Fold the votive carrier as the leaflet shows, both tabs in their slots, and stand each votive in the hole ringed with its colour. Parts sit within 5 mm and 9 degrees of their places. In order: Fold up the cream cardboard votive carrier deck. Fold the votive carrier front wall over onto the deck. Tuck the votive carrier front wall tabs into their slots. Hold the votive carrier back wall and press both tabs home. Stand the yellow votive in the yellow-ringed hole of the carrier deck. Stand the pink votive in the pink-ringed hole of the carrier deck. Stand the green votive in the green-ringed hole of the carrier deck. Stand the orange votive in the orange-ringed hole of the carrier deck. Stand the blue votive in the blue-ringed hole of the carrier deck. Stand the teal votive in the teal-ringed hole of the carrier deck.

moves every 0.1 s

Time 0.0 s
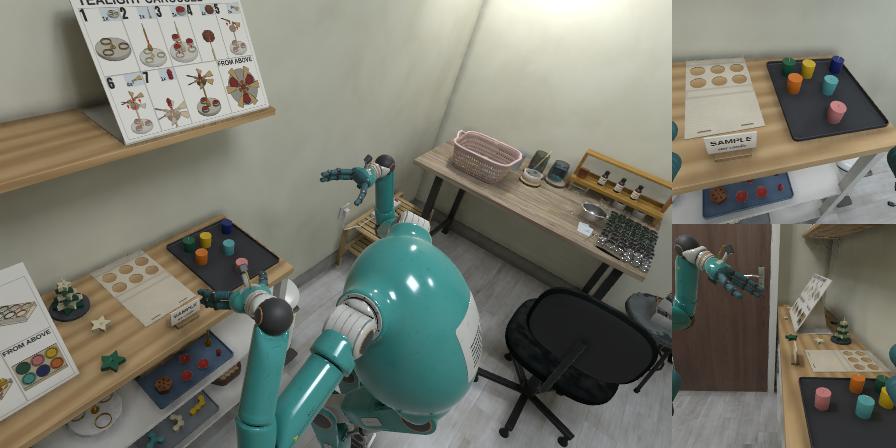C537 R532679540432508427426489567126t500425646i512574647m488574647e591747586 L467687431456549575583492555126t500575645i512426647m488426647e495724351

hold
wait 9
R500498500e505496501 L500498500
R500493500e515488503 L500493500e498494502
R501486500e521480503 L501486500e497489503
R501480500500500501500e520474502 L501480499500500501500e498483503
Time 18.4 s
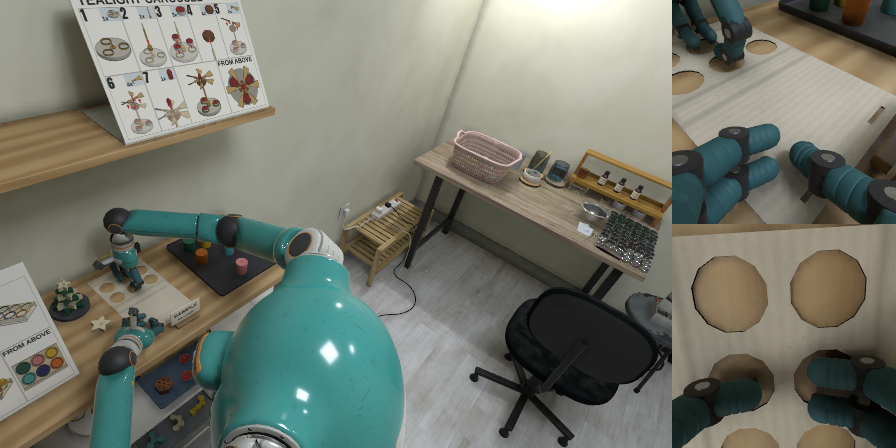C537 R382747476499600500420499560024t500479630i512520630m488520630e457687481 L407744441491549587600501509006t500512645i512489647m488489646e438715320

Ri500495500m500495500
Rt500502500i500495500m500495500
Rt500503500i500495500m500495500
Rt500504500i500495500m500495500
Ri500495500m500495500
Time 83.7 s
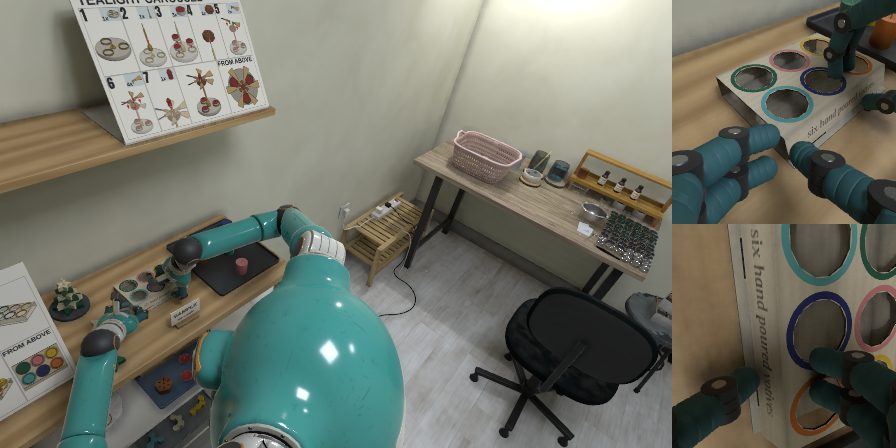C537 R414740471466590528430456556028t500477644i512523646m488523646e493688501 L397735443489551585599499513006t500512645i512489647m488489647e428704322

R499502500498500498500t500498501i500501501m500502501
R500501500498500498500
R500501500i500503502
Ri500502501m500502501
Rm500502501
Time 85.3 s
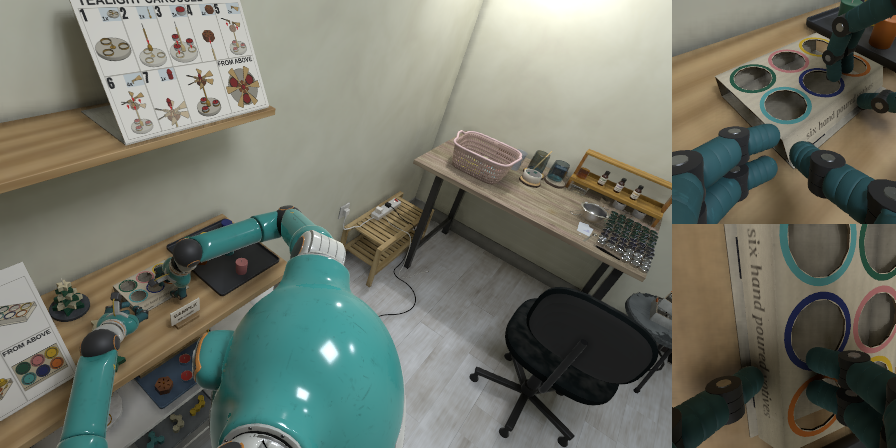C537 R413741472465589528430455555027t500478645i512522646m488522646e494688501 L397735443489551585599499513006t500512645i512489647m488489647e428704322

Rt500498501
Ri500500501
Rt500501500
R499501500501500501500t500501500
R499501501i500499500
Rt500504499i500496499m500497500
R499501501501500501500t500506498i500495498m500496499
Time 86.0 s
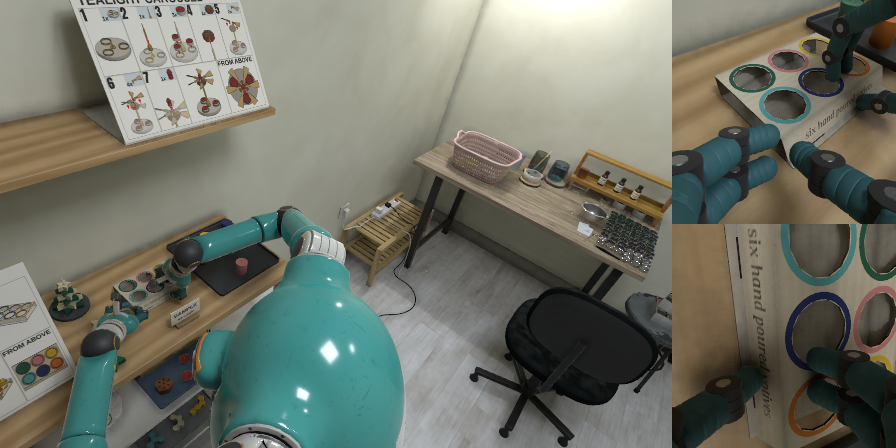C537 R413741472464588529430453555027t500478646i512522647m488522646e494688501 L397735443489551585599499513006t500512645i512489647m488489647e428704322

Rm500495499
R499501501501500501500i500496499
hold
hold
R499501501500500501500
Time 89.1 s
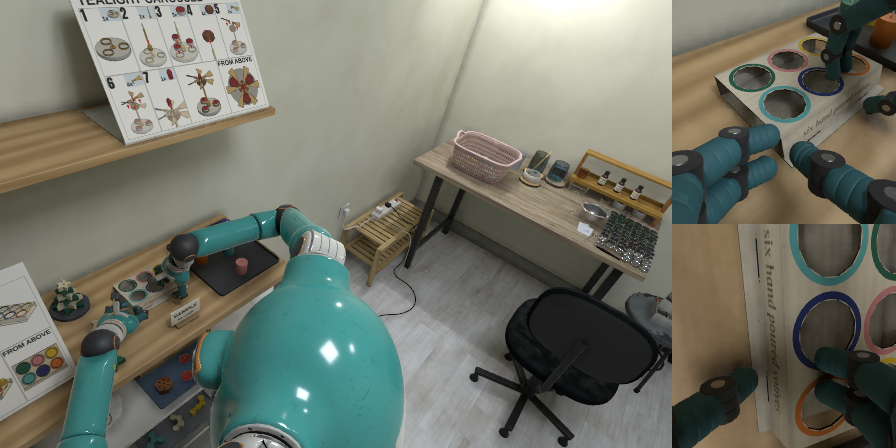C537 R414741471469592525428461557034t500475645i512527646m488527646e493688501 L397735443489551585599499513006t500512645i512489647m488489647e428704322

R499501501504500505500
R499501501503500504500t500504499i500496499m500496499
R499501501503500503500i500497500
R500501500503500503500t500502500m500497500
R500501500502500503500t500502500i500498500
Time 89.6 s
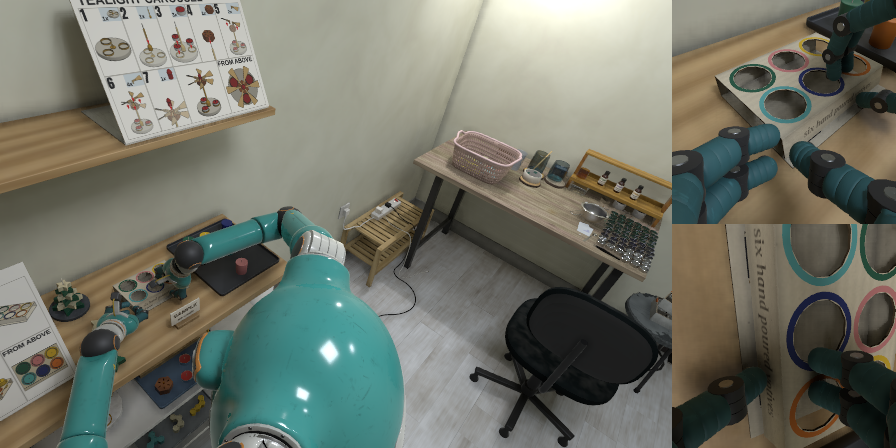C537 R413741471463588530431452554025t500481644i512523646m488523645e494689500 L397735443489551585599499513006t500512645i512489647m488489647e428704322

R499501501502500502500t500502500i500498500m500498500
Rt500495501i500500501m500500501
hold
Rt500494501i500500501m500500501
Rt500497501m500500501
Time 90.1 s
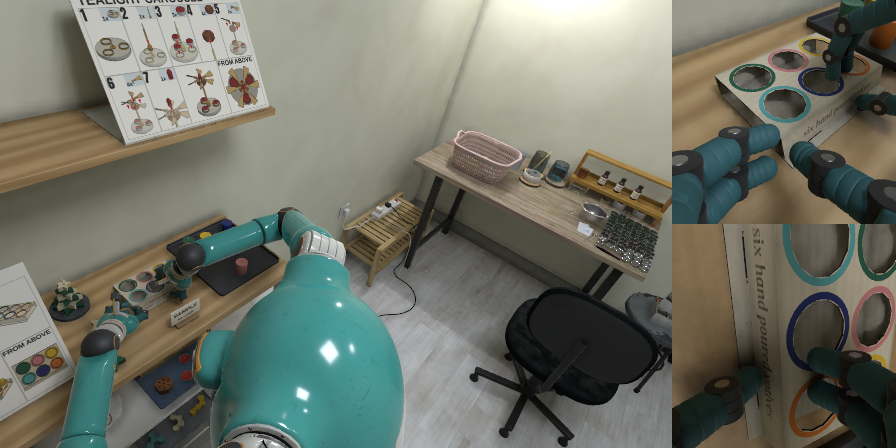C537 R413741472461586532432450553028t500478645i512523646m488522646e494689500 L397735443489551585599499513006t500512645i512489647m488489647e428704322

hold
R500501500499500499500t500498501i500501501m500501501
R500500500494500494500t500497501
R500499500490500488500m500502500
R500499500490500489500i500501500
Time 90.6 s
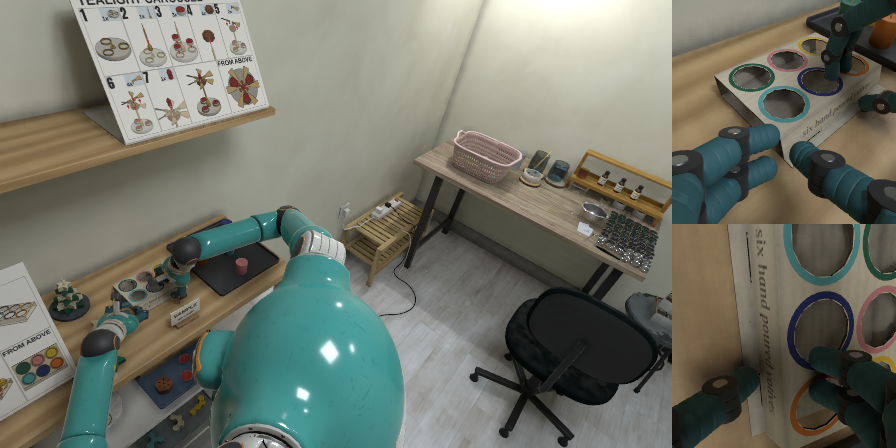C537 R413741472469592525428460556032t500475646i512524647m488524647e492688501 L397735443489551585599499513006t500512645i512489647m488489647e428704322

R500500500492501492500m500502500
R500501500494500493500m500501500e493495501
R500502499496500494500i500500499m500501500
R501503499497500496500i500500499
R501504499497500497500
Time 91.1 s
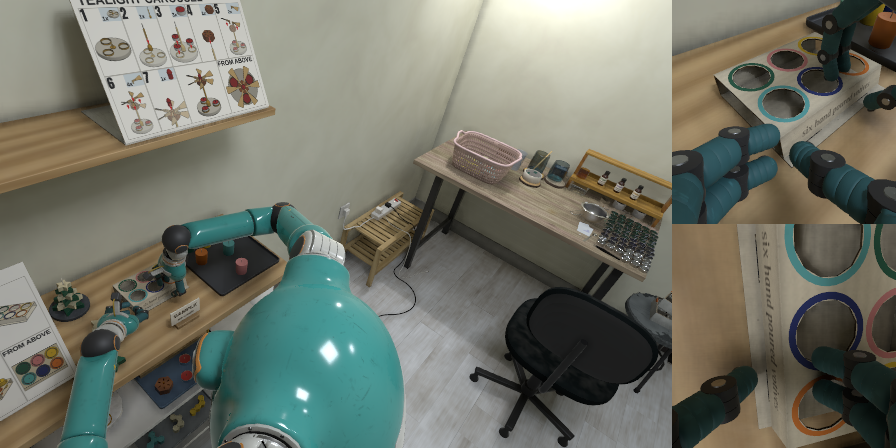C537 R413740471480596517424474560034t500475646i512526647m488526647e489686501 L397735443489551585599499513006t500512645i512489647m488489647e428704322

hold
Rm500499500
hold
Ri500498500
Rt500495499i500503500m500503500
R501500499t500490499i500509500m500509500
R501496499i500510500m500511500
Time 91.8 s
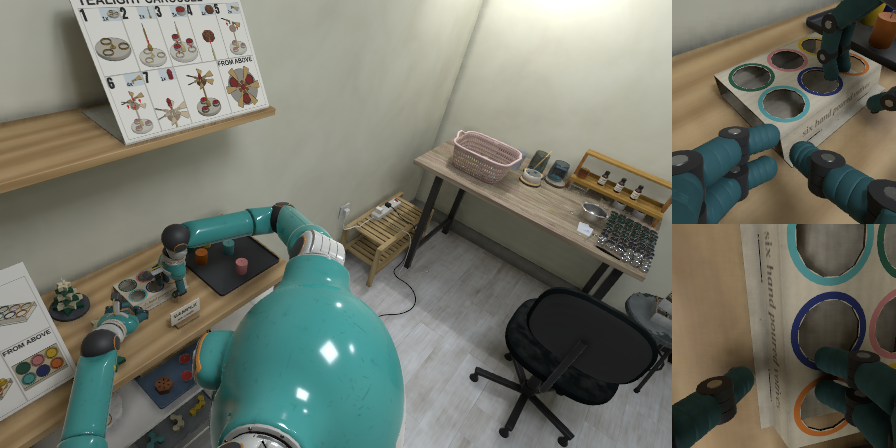C537 R414740471481597516424475560041t500470645i512528646m488528646e489686501 L397735443489551585599499513006t500512645i512489647m488489647e428704322

R500489500t500494500i500509500m500510500
R500483499i500504500m500504500
R501485499i500500501m500499500
R501490499i500498500
R500495500i500498500
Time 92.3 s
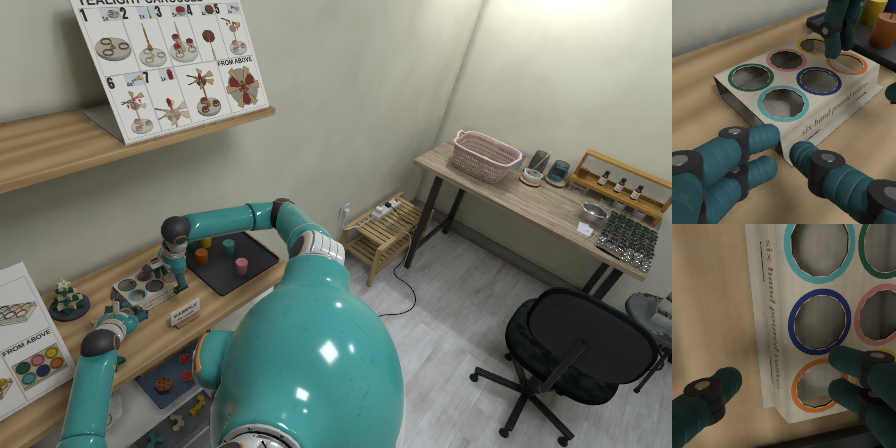C537 R414734471481597515424476560054t500465645i512535647m488535646e489683502 L397735443489551585599499513006t500512645i512489647m488489647e427704322

hold
Rm500499500
hold
R500502500501500501500t500503500i500497500m500496500
R500507500503500504500t500505500m500497500
R501512499506500506500t500503500m500497500
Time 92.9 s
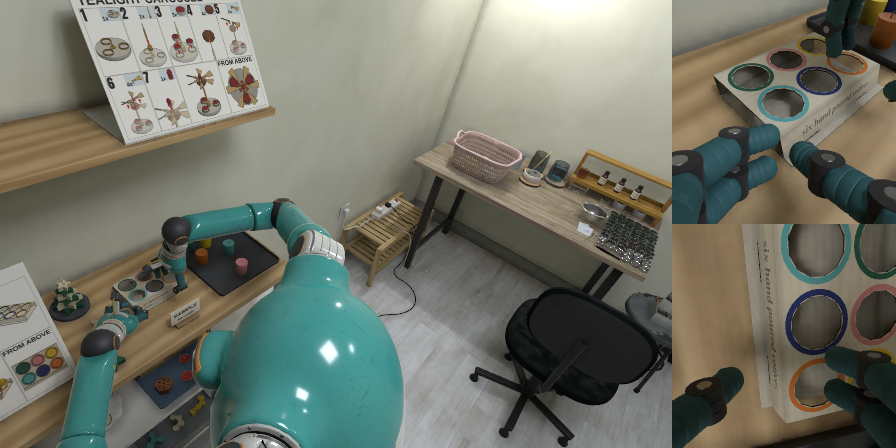C537 R414734471479596517425473560049t500467645i512533646m488532646e489683502 L397735443489551585599499513006t500512645i512489647m488489647e427704322

R501512500506500507500i500499500m500499500
R500511500505499506500t500506499i500495499m500495499
R499509501504499505500t500503500i500497500m500497500
R499508501503500503500t500504500i500495500m500495500
R500507501t500502501i500496501m500496501
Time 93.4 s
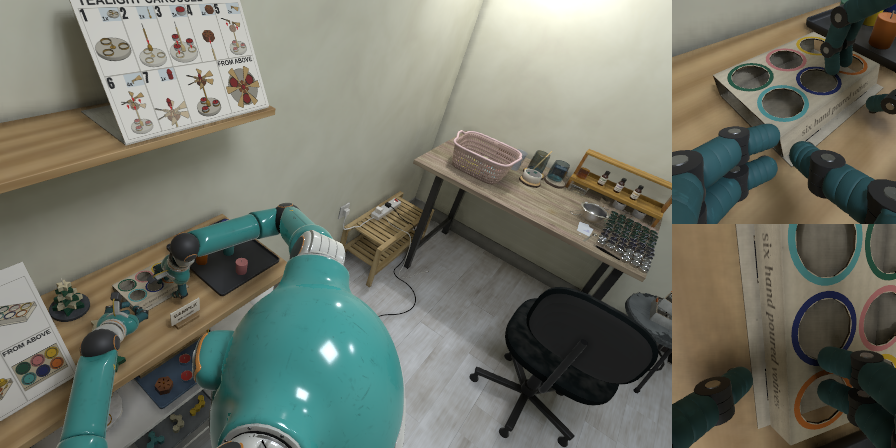C537 R414740471469592525428460556040t500472645i512529646m488528646e492687501 L397735443489551585599499513006t500512645i512489647m488489647e427704322

R500506501t500505499i500496499m500496499
R500505500t500502500i500498500m500498500
R500505500t500503499i500498499m500498499
R501504500500500501500t500503500i500497500m500497500
R501504499501500502500t500503499
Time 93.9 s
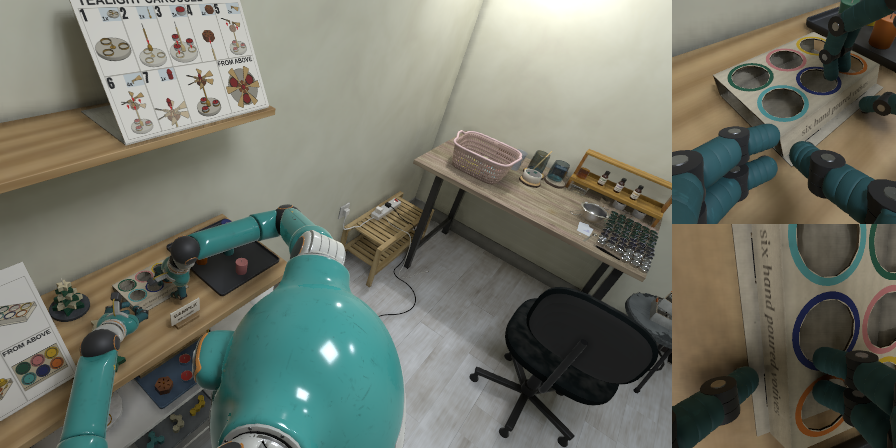C537 R413741471467591526429458556033t500476645i512526646m488526646e493688501 L397735443489551585599499513006t500512645i512489647m488489647e428704322

R502504499503500502500i500497500m500497500
R503504498504499503500
R504504497504499504500
R505504497503500504500
R504503497503500503500
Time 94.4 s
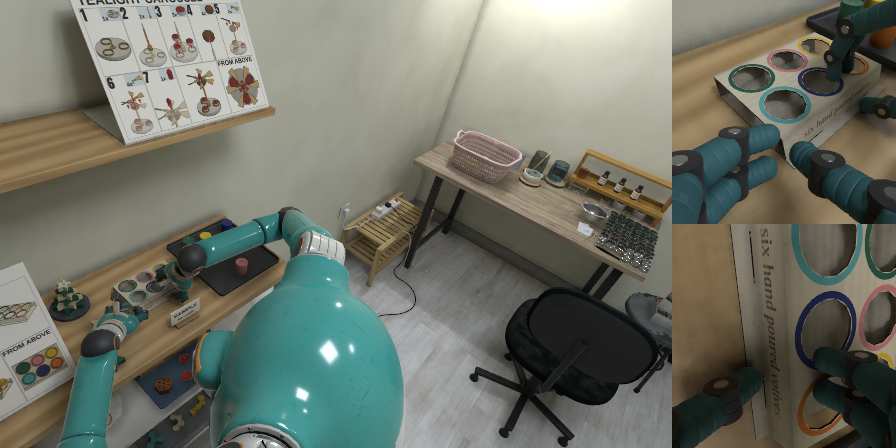C537 R414742471460586532432449553031t500478644i512526646m488526646e495689501 L397735443489551585599499513006t500512645i512489647m488489647e428704322

R504503497501500501500
R503501498496500495500
R502500498491500489500i500496499m500496499
R502499498490500489500
R503500498492500491500
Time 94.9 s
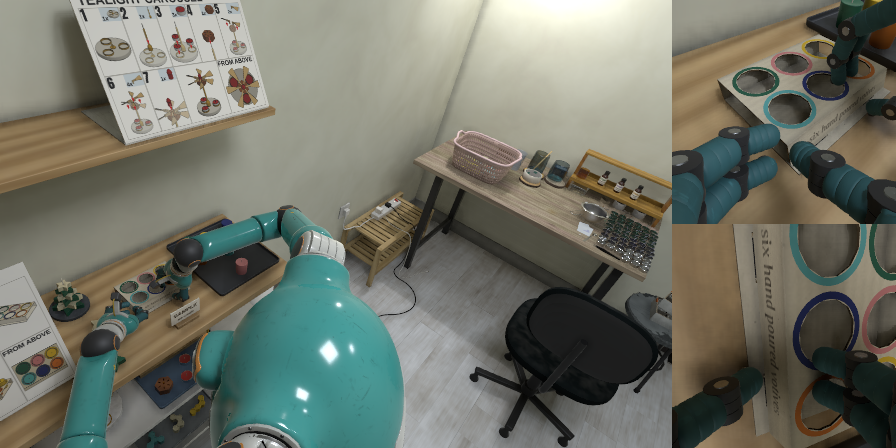C537 R415741470468592525428460556030t500478644i512525646m488525646e493688501 L397735443489551585599499513006t500512645i512489647m488489647e427704322

R503502498494501492500
R502503498495501494500t500502500i500496500m500496500
hold
Rt500501500
R500500500500500500500
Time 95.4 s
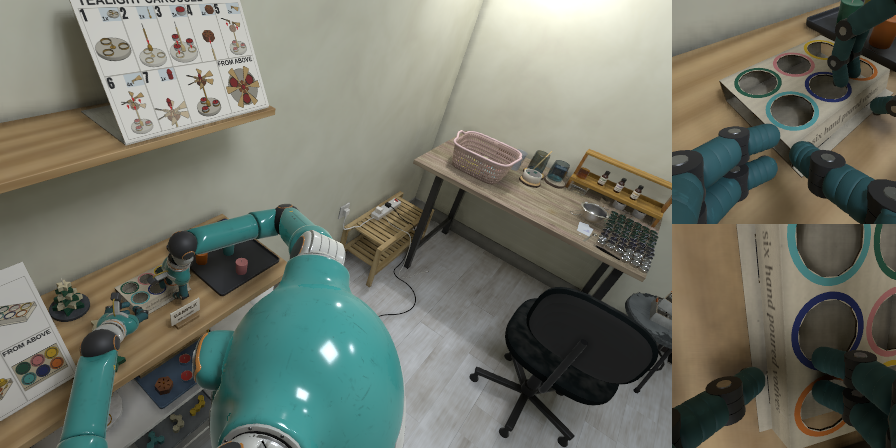C537 R416741469475595520426468559029t500480644i512525646m488525646e492687501 L397735443489551585599499513006t500512645i512489647m488489647e428704322

hold
Rt500501500i500496499m500496499
Rt500502500i500496499
Rm500497499
Rm500497500
Rt500501500i500497500m500497500
hold
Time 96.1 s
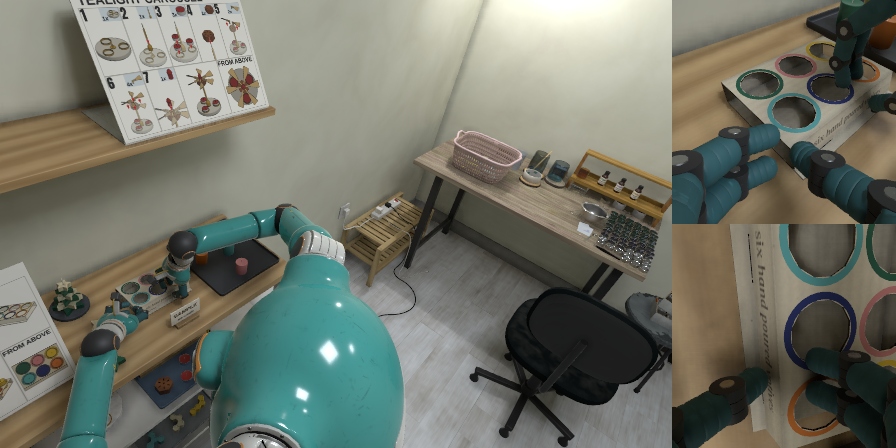C537 R416740470475595520426468559022t500482644i512521646m488521646e492687501 L397735443489551585599499513006t500512645i512489647m488489647e427704322

R502504498498500498500t500501500i500497500m500497500
R503506497497499496500t500501500m500497500
R503507496497499496500i500497500
hold
hold
hold
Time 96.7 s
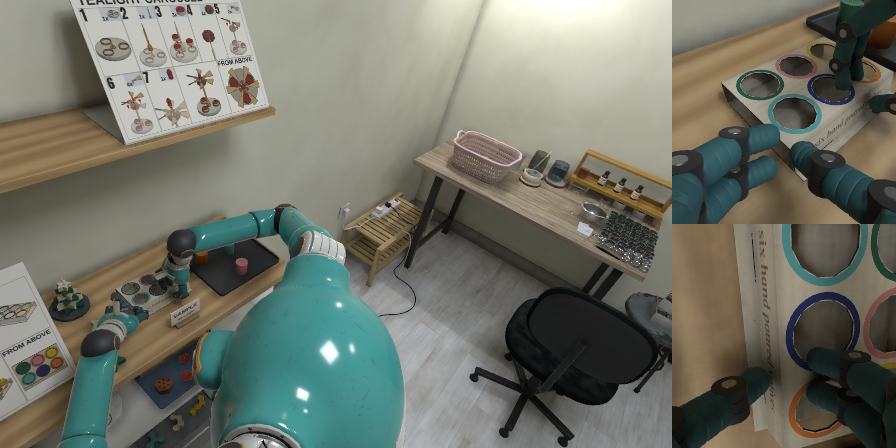C537 R416741469477596518425471559022t500483644i512522646m488521646e491687501 L397735443489551585599499513006t500512645i512489647m488489647e428704322

hold
R503502497499500499500m500497500
R503498497500500501500t500495501i500499500m500500501
R502496499501500501500t500491502i500504501m500504501
R500495500501500501500
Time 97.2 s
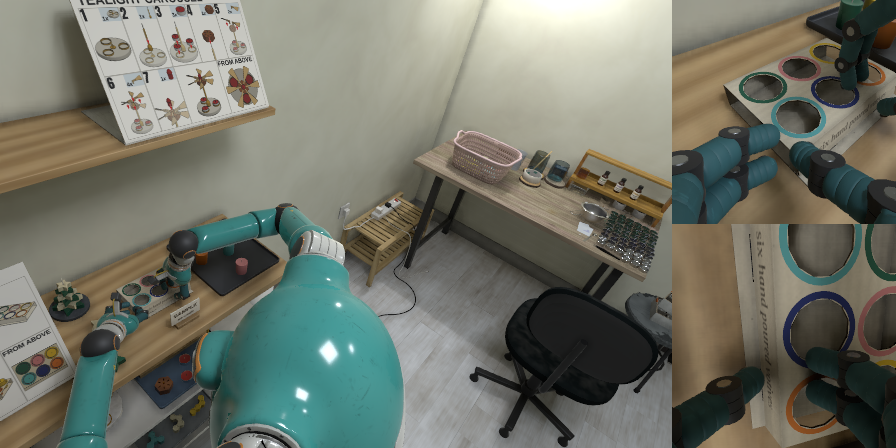C537 R417739468476595519425469559028t500477645i512523647m488522647e492687501 L397735443489551585599499513006t500512645i512489647m488489647e427704322

Rt500491501i500508500m500509500
R498499501t500496500i500504500m500504500
R498501501500501499500t500493500i500507500m500507500
R498501501499501499500t500496500i500503500m500503500
R497501502499500499500t500493500i500506500m500507500
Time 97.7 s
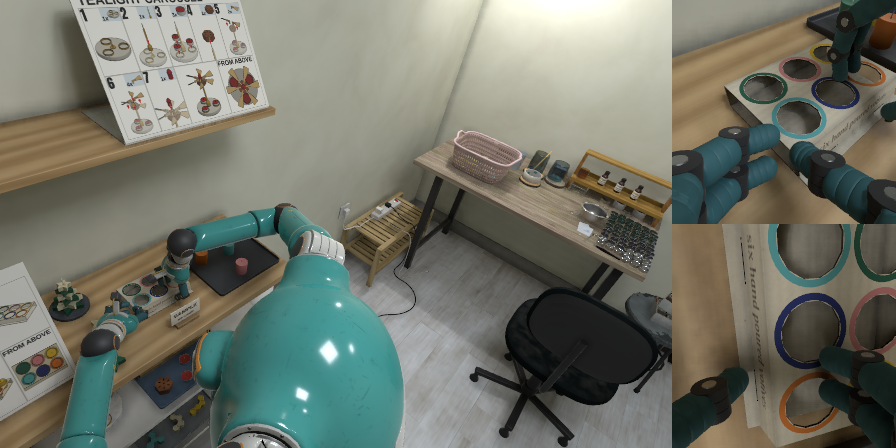C537 R416739469476595519426470560045t500468645i512530647m488530647e491686501 L397735443489551585599499513006t500512645i512489647m488489647e427704322

R496501503499500499500t500497500i500503500m500504500
R497501502499500498500t500494500i500507500m500507500
R497500503499500498500t500497500i500504500m500504500
R496501503498500499500t500493500i500507500m500506500
R496501503498500499500t500496500i500504500m500503500
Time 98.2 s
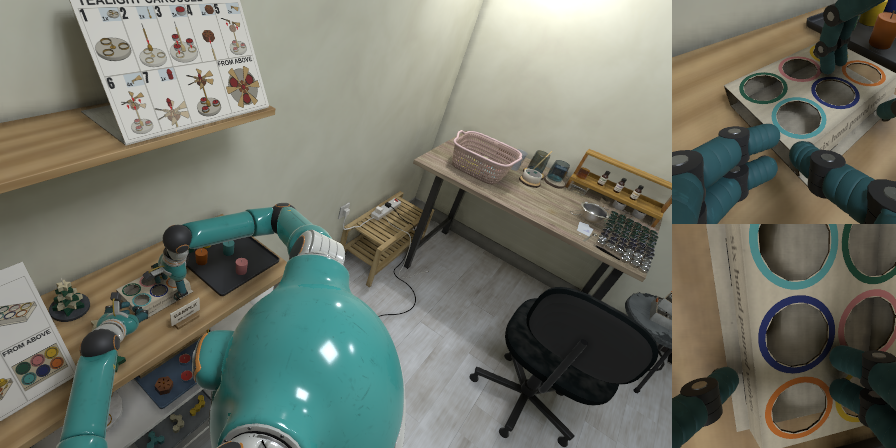C537 R414739470479596517425473560059t500461645i512538647m488538647e490686501 L397735443489551585599499513006t500512645i512489647m488489647e427704322

R497500503499500498500t500493500i500507500m500506500
R497500503499500498500t500497500i500504500m500504500
R497501502t500494500i500506500m500507500
R498501502499500499500t500497500i500503500m500504500
R499500502t500493500i500506500m500507500
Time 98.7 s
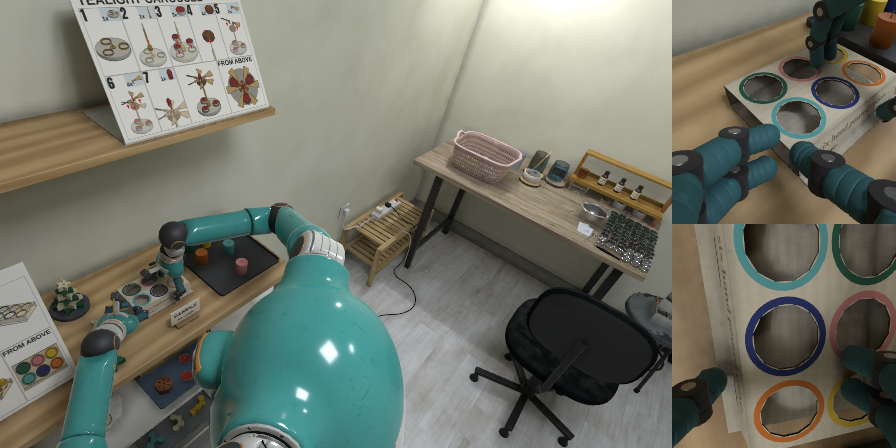C537 R412739472482597515424477561073t500455646i512544647m488544647e488686500 L397735443489551585599499513006t500512645i512489647m488489647e427704322

R499500501499500499500t500496500i500504500m500504500
Rt500493500i500507500m500506500
R500501500t500497500i500504500
R500501500t500496500i500504500m500504500
R500502500501500501500
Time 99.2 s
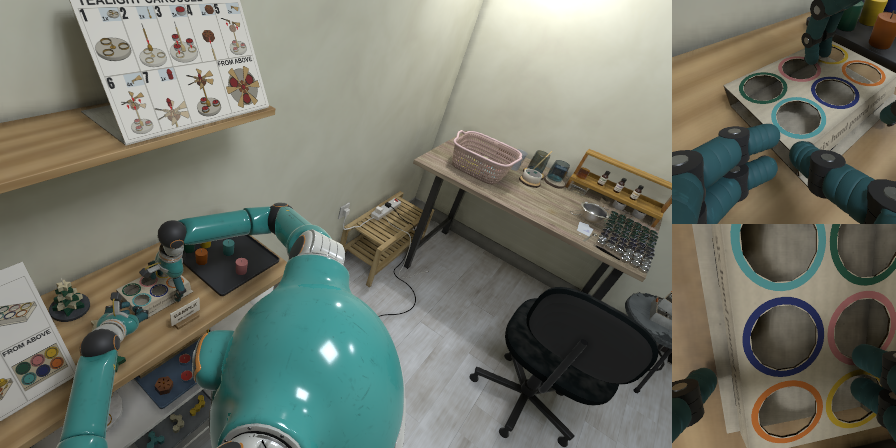C537 R412739472482597514424477561086t500448646i512551647m488551647e488686500 L397735443489551585599499513006t500512645i512489647m488489647e427704322

R500503500502500502500
R500504500502500503500i500502500m500502500
R500505500503500503500t500499500m500501500
R500504500503500503500
R500504500
